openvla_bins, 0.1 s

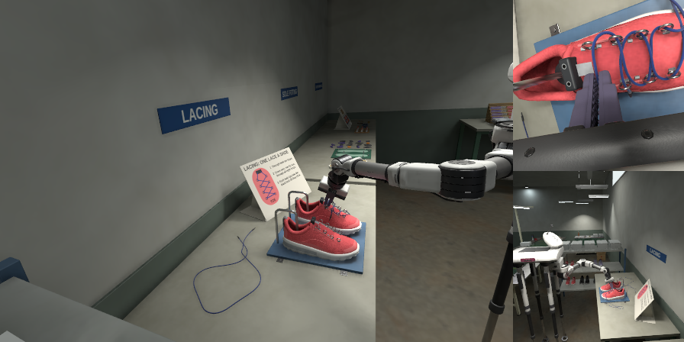R 303 134 1100, -5 70 71, 89 36 -29, 4. Base. Camera 639, -9 -94 -32

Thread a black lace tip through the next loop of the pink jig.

128 128 128 128 128 128 43 128 128 128
